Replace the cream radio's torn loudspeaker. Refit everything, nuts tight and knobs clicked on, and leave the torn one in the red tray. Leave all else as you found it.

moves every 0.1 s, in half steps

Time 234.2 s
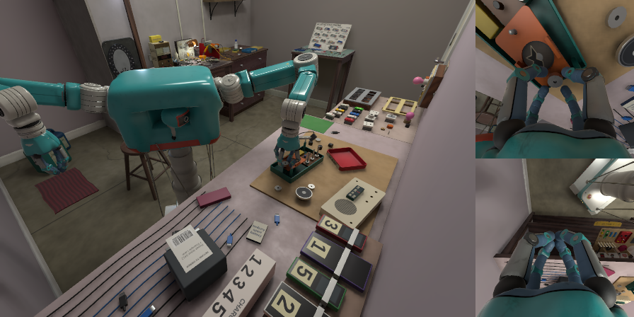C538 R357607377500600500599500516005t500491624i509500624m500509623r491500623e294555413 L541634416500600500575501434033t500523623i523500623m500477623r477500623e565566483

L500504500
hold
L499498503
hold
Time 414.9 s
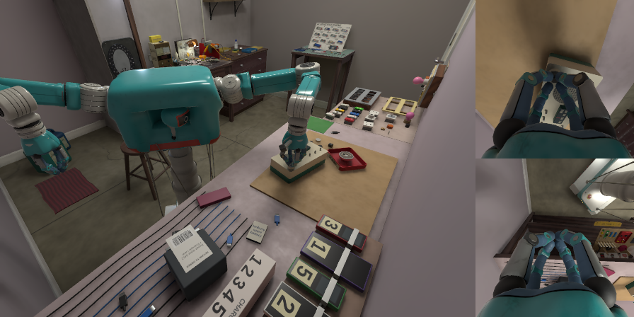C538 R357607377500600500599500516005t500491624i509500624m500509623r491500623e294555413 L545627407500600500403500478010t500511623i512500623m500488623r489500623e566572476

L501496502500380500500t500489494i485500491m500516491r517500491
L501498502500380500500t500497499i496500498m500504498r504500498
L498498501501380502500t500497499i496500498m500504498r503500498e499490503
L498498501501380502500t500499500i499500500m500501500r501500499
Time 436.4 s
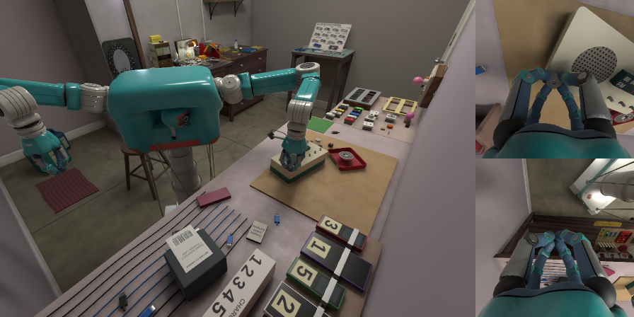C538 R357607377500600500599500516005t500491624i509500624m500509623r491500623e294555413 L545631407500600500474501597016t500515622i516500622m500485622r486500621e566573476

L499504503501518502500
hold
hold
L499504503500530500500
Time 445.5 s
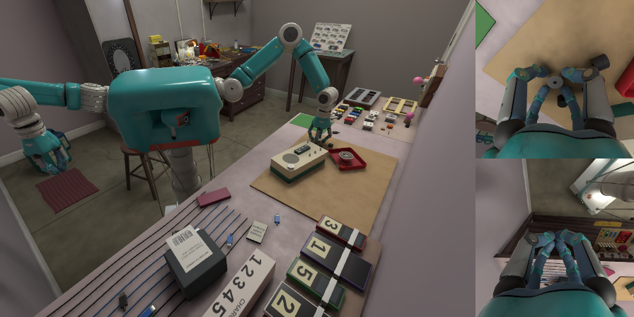C538 R357607377500600500599500516005t500491624i509500624m500509623r491500623e294555413 L591646475501600500586500449032t500523623i523500623m500477623r477500623e549543507

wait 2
Lm500499500
L502500499
hold
L500500500
hold
Lm500499501r499500501
Lt500496500i497500500m500503500r503500500
Li491500500m500509500r504500500
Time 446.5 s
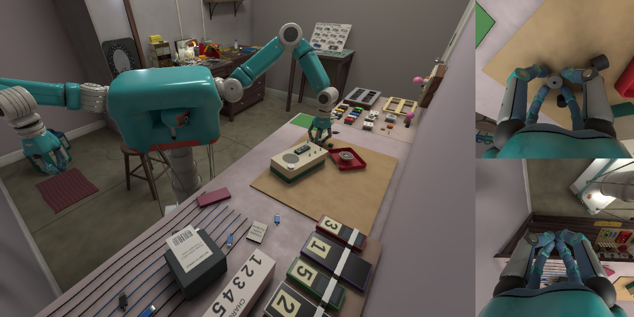C538 R357607377500600500599500516005t500491624i509500624m500509623r491500623e294555413 L591646475501600500586500449030t500521623i522500623m500478623r478500623e550543507

Lt500495500i496500500m500504500r505500500
Lt500495500i495500500m500505500r504500500
Lt500495500i496500500m500505500r504500500
Lt500501500i496500500r505500500
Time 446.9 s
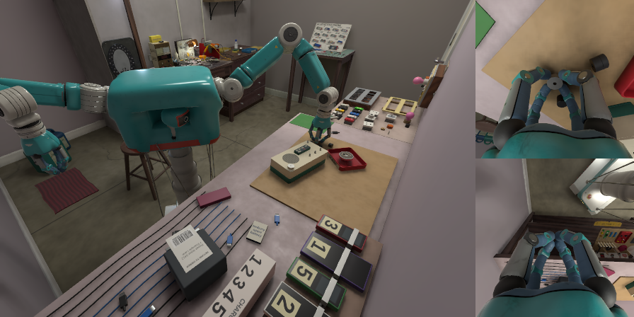C538 R357607377500600500599500516005t500491624i509500624m500509623r491500623e294555413 L591646475501600500586500449021t500517624i517500623m500482623r482500623e550543507

Lt500497498i495500498m500505498r505500498
Lt500491496i488500494m500512494r512500494
Lt500486493i482500489m500518489r518500489
Li482500489r518500489
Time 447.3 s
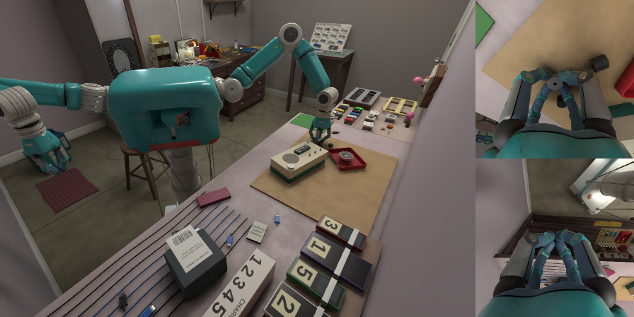C538 R357607377500600500599500516005t500491624i509500624m500509623r491500623e294555413 L591646475501600500586500449018t500516623i515500622m500485622r484500622e550543507

L500498500r517500490
L500490500r517500491
L497480499500496500500i483500491e494496510
L492464493498480501500
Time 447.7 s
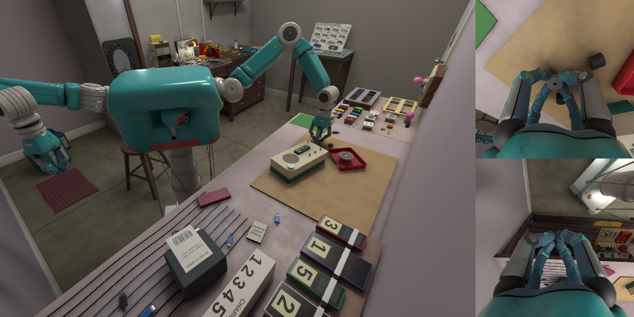C538 R357607377500600500599500516005t500491624i509500624m500509623r491500623e294555413 L591644474501600500588500452018t500516622i515500622m500485622r484500622e549543508

L485454483498462501500
L477450474500440500500
L470452464501420502500
L468452460501410502500
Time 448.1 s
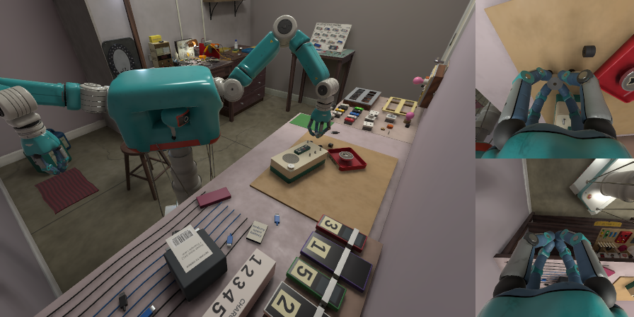C538 R357607377500600500599500516005t500491624i509500624m500509623r491500623e294555413 L585634468500600500600500499018t500516622i515500622m500485622r484500622e544537507

L465454459500408500500
L465456459500408500500
L464460458500406500500e480476483
L466470457498406501500e493494499
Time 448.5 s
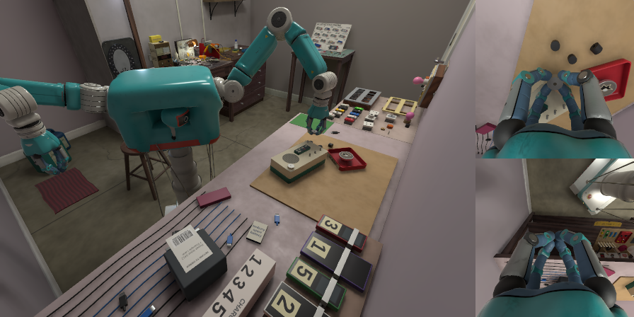C538 R357607377500600500599500516005t500491624i509500624m500509623r491500623e294555413 L578625458501600501578499563018t500516622i515500622m500485622r484500622e539530502

L465480459498408501500e505506509
L467488463498412501500e514516513
L471492466500422500500e515516508
L481494476501444502500e510508497
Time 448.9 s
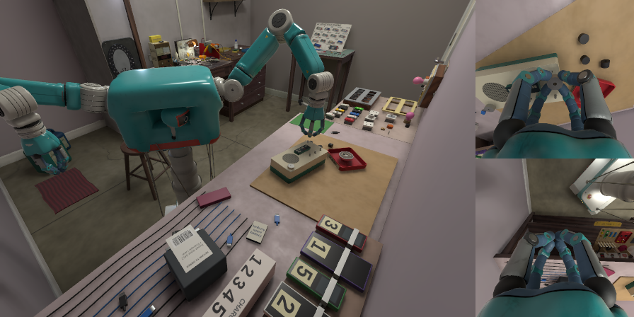C538 R357607377500600500599500516005t500491624i509500624m500509623r491500623e294555413 L571623450501600500529499596018t500516622i515500622m500485622r484500622e540532504

L488496486500466500500
L495498494498484501500
hold
hold
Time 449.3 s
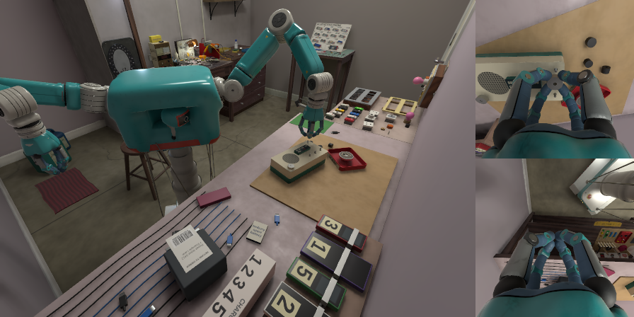C538 R357607377500600500599500516005t500491624i509500624m500509623r491500623e294555413 L570623449500600500518500598018t500516622i515500622m500485622r484500622e541531503

hold
hold
L499502503500480500500
L499506503502460499500
L500508500502450499500
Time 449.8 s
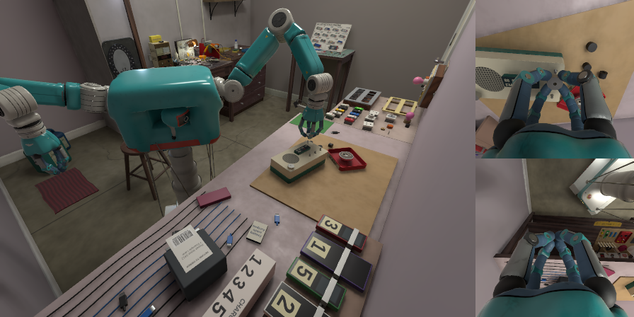C538 R357607377500600500599500516005t500491624i509500624m500509623r491500623e294555413 L570624449500600500504500600018t500516622i515500622m500485622r484500622e540531502

L500514500500450500500
L501518502499466498500
L499520503
L498514501
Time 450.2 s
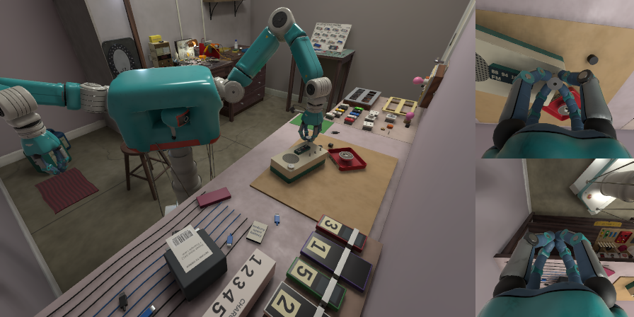C538 R357607377500600500599500516005t500491624i509500624m500509623r491500623e294555413 L570628449501600501479500598018t500516622i515500622m500485622r484500622e540530498

L500510500
L501508502498500501500i483501490r517501491
L500508500
L498504501
